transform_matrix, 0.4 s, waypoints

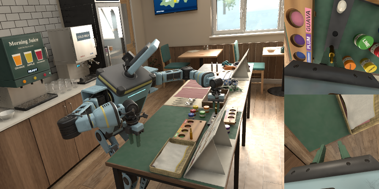R 400 -286 134, -1 -1 -100, 100 1 -1, 41. L 507 467 51, -1 0 -100, -97 -25 1, 15. Base. Camera 1185 -989 769, -66 67 -33, 74 66 -12
right matrix: -0.009 1.000 -0.007 0.400 1.000 0.009 -0.006 -0.286 -0.006 -0.008 -1.000 0.134; gripper: 0.041
left matrix: 0.246 -0.969 -0.008 0.507 -0.969 -0.246 0.000 0.467 -0.002 0.008 -1.000 0.051; gripper: 0.015
base: 0.000 0.000 0.000

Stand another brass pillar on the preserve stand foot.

right matrix: -0.009 1.000 -0.007 0.400 1.000 0.009 -0.006 -0.286 -0.006 -0.007 -1.000 0.134
left matrix: 0.247 -0.969 -0.006 0.507 -0.969 -0.247 0.000 0.461 -0.002 0.006 -1.000 0.099; gripper: 0.000
